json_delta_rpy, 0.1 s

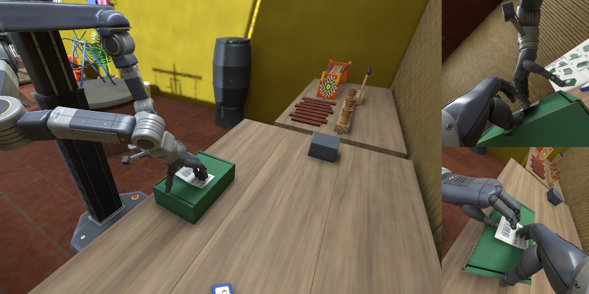R 601 -36 877, -1 -11 -99, 22 97 -11, 96, tips 15 -12 123, 21 106 124, 4 106 125, -12 107 121, -28 104 102. L 559 19 887, 89 -1 -45, -45 -8 -89, 29, tips 15 -22 124, 24 -66 125, 6 -66 125, -10 -39 65, -22 -40 57. Base. Camera 962 -415 1334, -43 73 -53, 85 52 1

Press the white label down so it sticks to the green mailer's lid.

{"right": {"middle": {"middle_x": -0.1, "middle_y": 1.7, "middle_z": -0.7}}, "left": {"thumb": {"thumb_x": -0.2, "thumb_y": -1.6, "thumb_z": 0.9}}}
